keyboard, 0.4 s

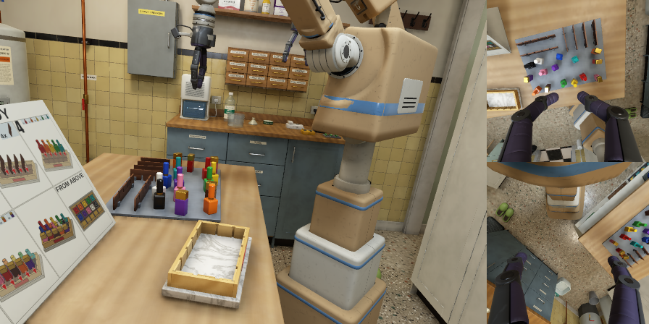R 190 -61 1222, 0 100 0, -68 0 -73, 126, tips 0 -74 146, 0 74 147. L -126 44 919, -4 100 1, 11 0 99, 29, tips 0 23 146, 0 -22 147. Base. Camera 1223, 3 27 96, 99 -10 0

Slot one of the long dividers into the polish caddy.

L> a2 r3 s8 q26 j2
